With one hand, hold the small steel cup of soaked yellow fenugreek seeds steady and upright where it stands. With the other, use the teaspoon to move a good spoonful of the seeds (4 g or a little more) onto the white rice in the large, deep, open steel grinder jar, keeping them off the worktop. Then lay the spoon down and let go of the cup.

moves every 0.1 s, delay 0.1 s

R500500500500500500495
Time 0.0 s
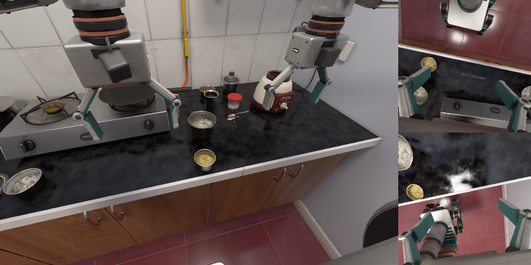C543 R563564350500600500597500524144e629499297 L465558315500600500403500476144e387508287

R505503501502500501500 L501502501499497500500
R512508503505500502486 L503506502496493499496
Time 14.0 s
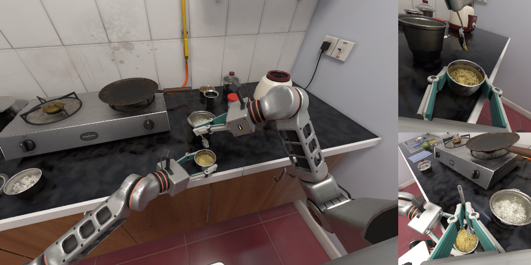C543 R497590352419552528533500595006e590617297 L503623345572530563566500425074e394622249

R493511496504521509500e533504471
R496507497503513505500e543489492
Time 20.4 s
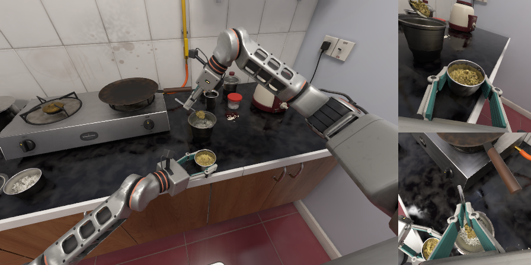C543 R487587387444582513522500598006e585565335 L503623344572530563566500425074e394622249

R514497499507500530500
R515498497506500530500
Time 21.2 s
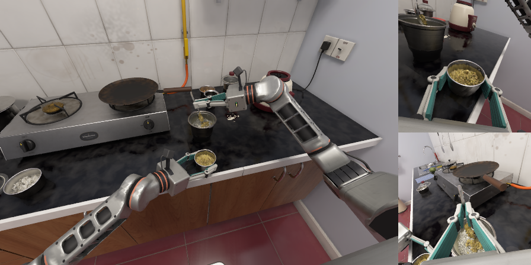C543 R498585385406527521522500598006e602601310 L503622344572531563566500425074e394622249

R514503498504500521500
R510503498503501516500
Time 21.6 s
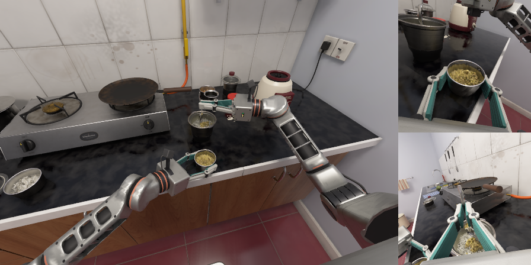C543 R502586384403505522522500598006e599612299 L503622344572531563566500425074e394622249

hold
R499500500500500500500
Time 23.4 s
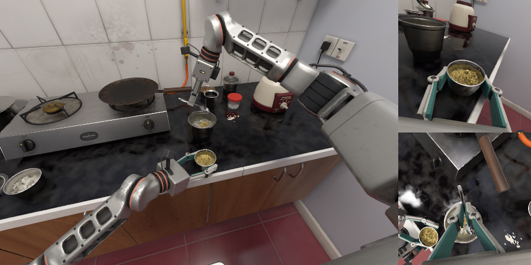C543 R491587393471596505522501598006e575550338 L503622345572530563566500425074e395622249

R502507505
R501504502499500494500
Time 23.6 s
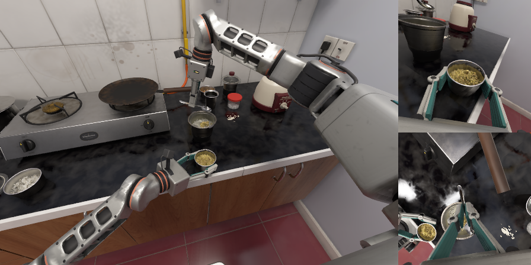C543 R491589394483599503522501597006e567544339 L503622345572530563566500425074e395622249

R500502501500500498500
R500500500
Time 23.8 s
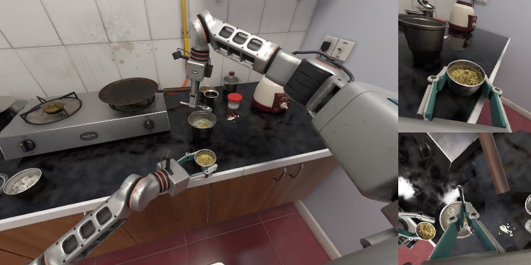C543 R491589394486599503523501597006e563542339 L503622345572530563566500425074e394622249

hold
hold
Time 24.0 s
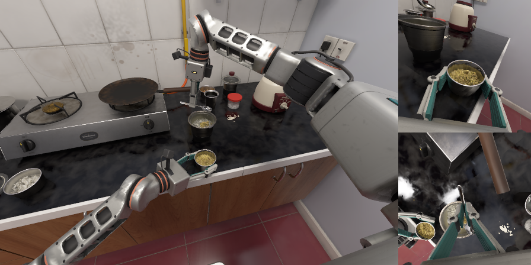C543 R491589394486599503523500597006e563542339 L503622344572530563566500425074e394622249

R509501502500500499500
R520502504500500498500
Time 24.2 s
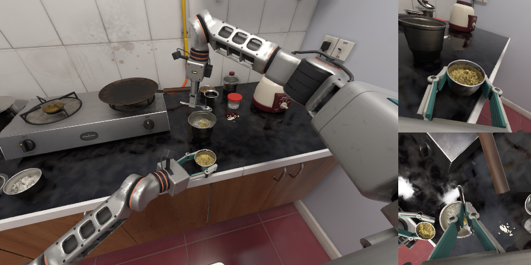C543 R491589394486599503523500597006e563542339 L503622345572530563566500425074e394622249

R538504508499500496500
R553505512498500495500
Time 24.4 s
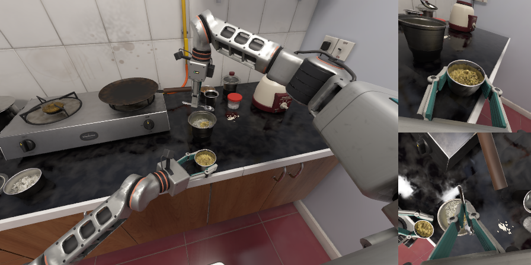C543 R495590395488599503522500597006e564542339 L503622345572530563566500425074e395622249

R565506514498500494500
R571507515498500493500
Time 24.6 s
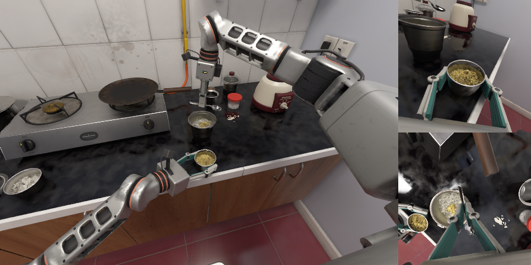C543 R504591397490600502522500597006e569541339 L503622344572530563566500425074e394622249

R573512515498500492500
R572518515498500492500
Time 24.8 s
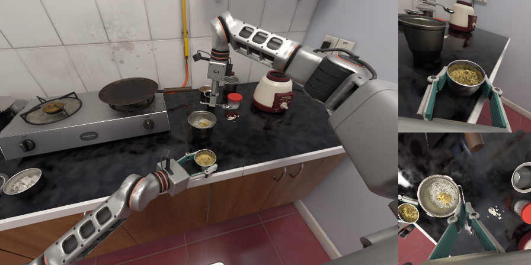C543 R515592399494600501522500597006e575541339 L503622344572530563566500425074e394622249

R566526514498500493500
R559534512499500493500
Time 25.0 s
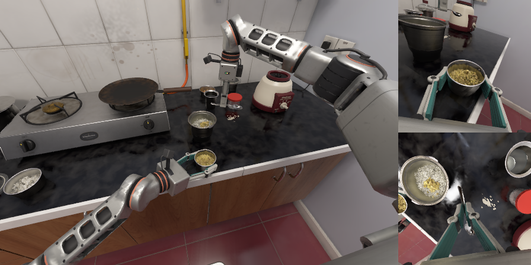C543 R527595402498600500522500597006e580540338 L503622344572530563566500425074e394622249

R551542510499500494500e519521496
R544546509499500495500
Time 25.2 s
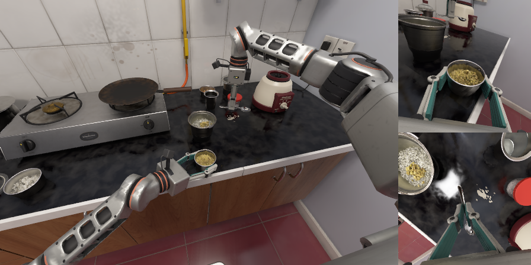C543 R536600404502600499522500597006e584542337 L503622345572530563566500425074e394622249

R536544507499500496500
R528540506
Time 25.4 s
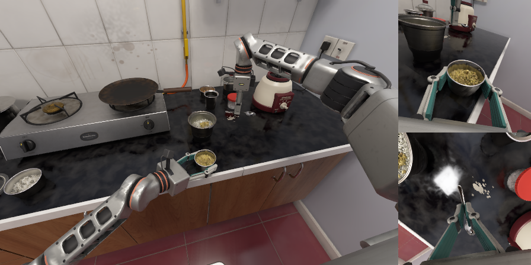C543 R543608405504600498522501597006e587546337 L503623345572530563566500425074e394622249

R519534504500500498500
R511529503
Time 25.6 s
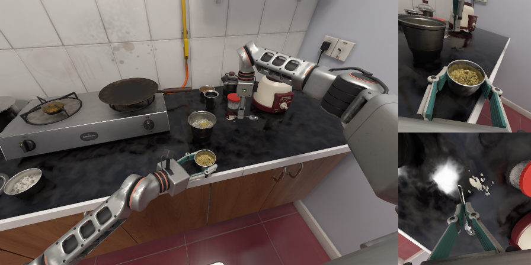C543 R548615406506600498522501597006e588550336 L503623345572530563566500425074e394622249

R505524501
R502521501
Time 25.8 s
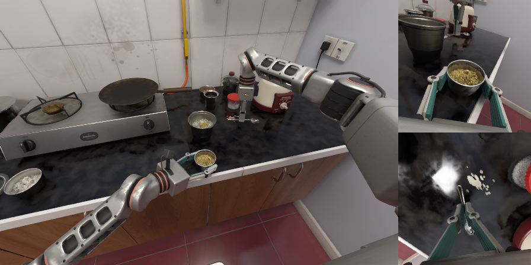C543 R550619407506600498522501597006e589552336 L503623345572530563566500425074e394622249

R501514500
hold
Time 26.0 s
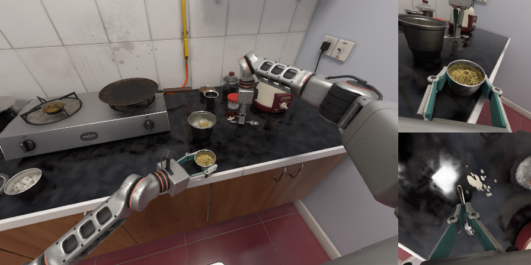C543 R550623407506600498522501597006e589554336 L503623345572530563566500425074e394622249

hold
hold
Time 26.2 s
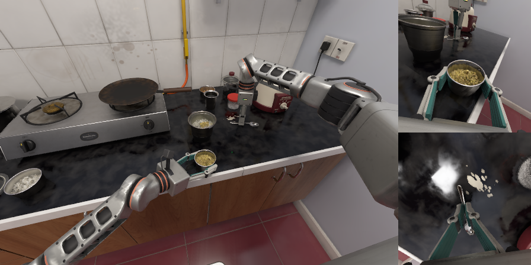C543 R550624407506600498522501597006e589555336 L503623345572530563566500425074e394622249

R500500500500500500526 L500501501499500500535
hold
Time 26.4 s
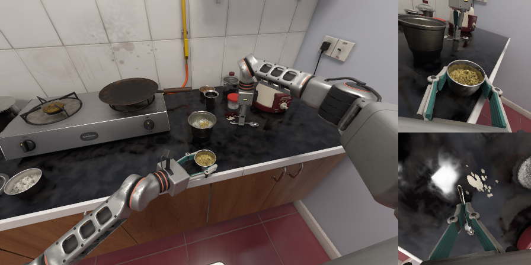C543 R550624407506600498522500597006e589555336 L503623345572530563566500425074e394622249

hold
hold
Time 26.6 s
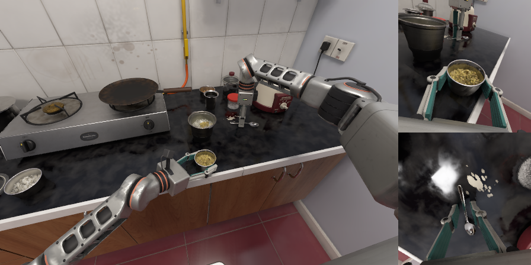C543 R550624407506600498522501597032e589555336 L503623345572531562566499425084e394622249

hold
L500499500
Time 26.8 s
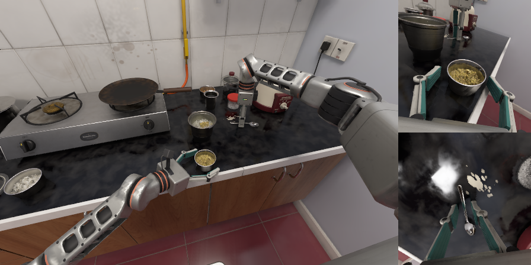C543 R550624407506600498522500597032e589555336 L503623345572531562566499425110e394622249

R500499500 L499498499
R500493500 L495495495
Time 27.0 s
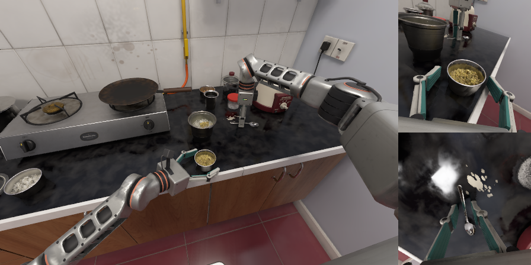C543 R550624407506600498522500597032e589555336 L503623345572531562566499425110e394622249

R500484500500500500507 L489490491
R500473499 L482483484500500501500
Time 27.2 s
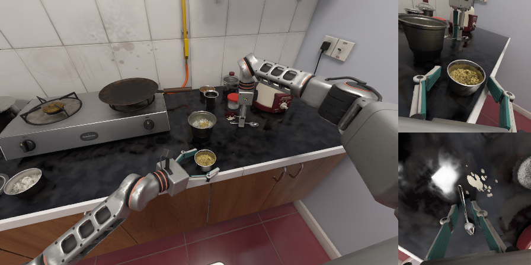C543 R550623407506600498522501597032e589555335 L502622344572531562566499425110e394622249

R500463497500500499514 L477476480
R500456493 L474469477498500503500
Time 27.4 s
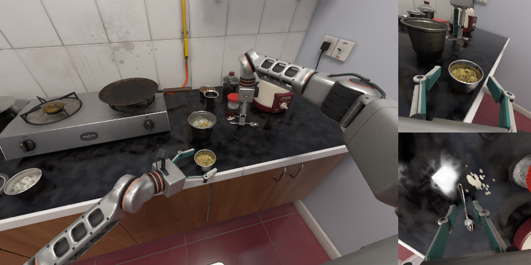C543 R550618406506600498522500597043e589553336 L499619341572531562566500425110e391621248

R501452490500500500509 L474463477496500504500
R502452485 L476459478495500506500e471476517
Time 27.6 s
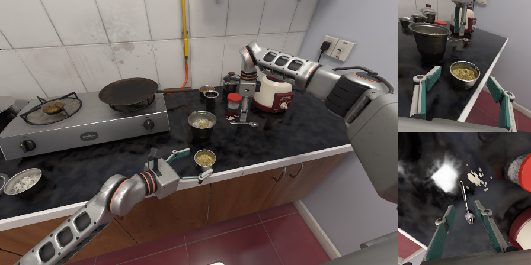C543 R550611405507600498522500597051e591549336 L494615338571533562566500425110e387620246

R503455483500500500503 L479457481494500507500
R502463485 L483463485494500507500
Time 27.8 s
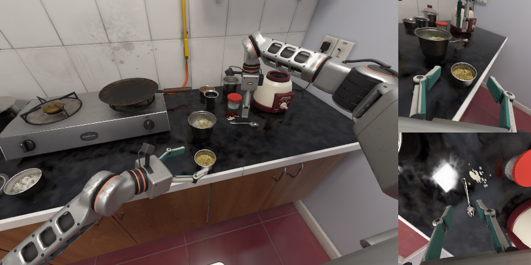C543 R550603403507600499522500597059e593545335 L491608334570537561566500425110e383617247

R501472488 L488471489495500506500
R501483493 L493483494496500504500
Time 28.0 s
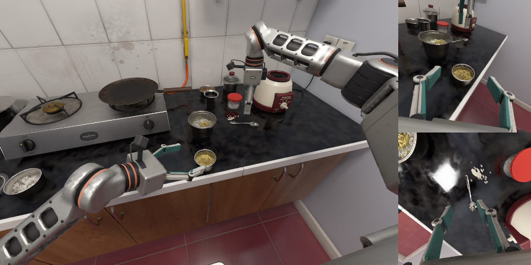C543 R551597400507600499522499597059e596541334 L488601332568541560566500425110e379612252

L497491497
hold
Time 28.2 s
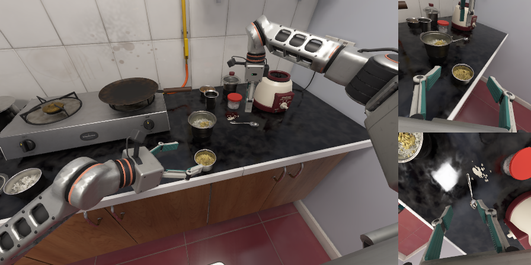C543 R551594399507600499522499597059e597539334 L487599331567544559566500425110e377609255

L499499500
hold
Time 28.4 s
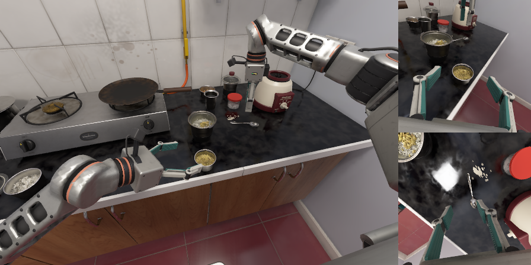C543 R551593399507600499522500597059e597539333 L487598330567545559566500425110e377608256

hold
hold
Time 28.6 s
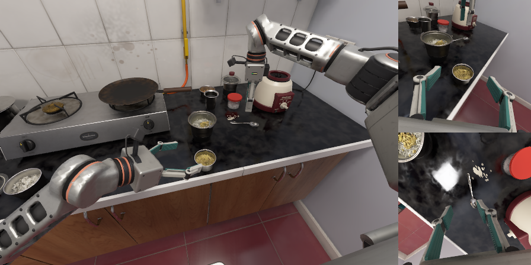C543 R551593399507600498522500597059e597538334 L486598330567545559566500425110e377608256

hold
hold
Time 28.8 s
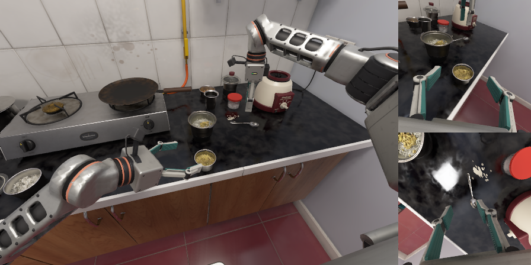C543 R551593399507600498522500597059e597538334 L486598331567545559566500425110e377608256

hold
hold
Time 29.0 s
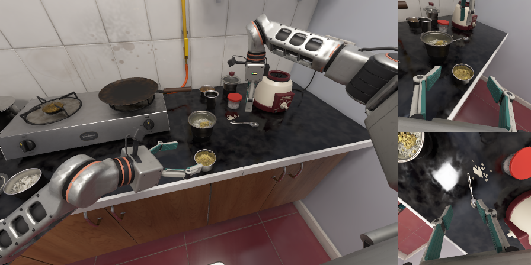C543 R551593399507600498522500597059e597538334 L486598331567545559566500425110e377608256

hold
hold
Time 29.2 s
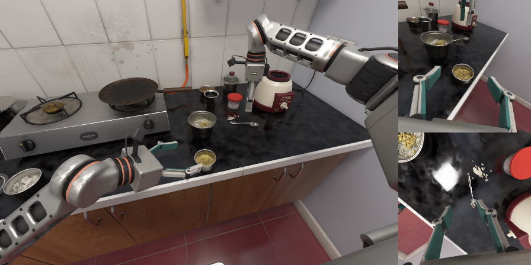C543 R551593399507600498522500597059e597538334 L486598331567545559566500425110e377608256

hold
hold
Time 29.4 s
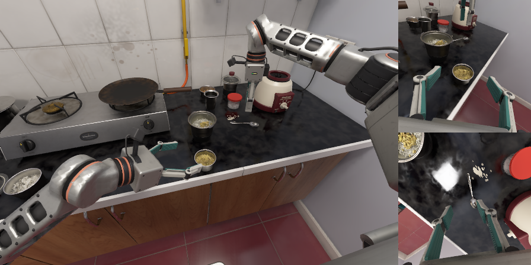C543 R551593399507600498522500597059e597538334 L486598331567545559566500425110e377608256

hold
hold
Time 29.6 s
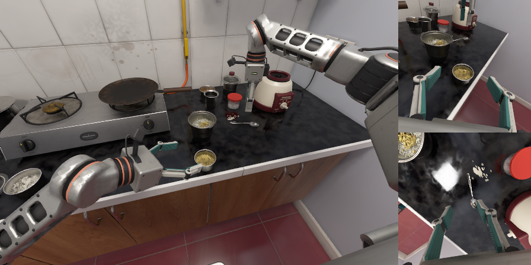C543 R551593399507600498522500597059e597538334 L486598331567545559566500425110e377608256

hold
hold
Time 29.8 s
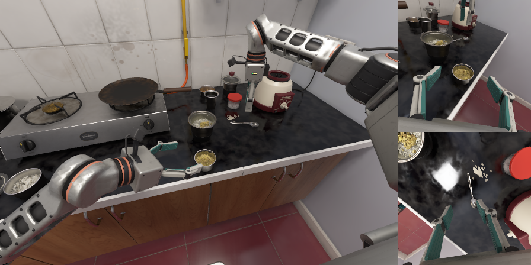C543 R551593399507600498522500597059e597538334 L486598331567545559566500425110e377608256

done
